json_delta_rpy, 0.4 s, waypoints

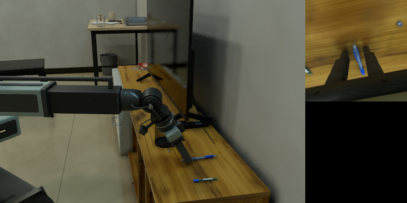R 745 477 21, 32 37 -87, -76 65 0, 30. Camera 1174 -338 551, -54 77 -33, 82 57 0

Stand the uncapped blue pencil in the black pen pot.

{"arm": {"position": {"x": -1.1, "y": 1.6, "z": -2.0}, "rotation": {"roll": -1.2, "pitch": 0.9, "yaw": 0.0}}}
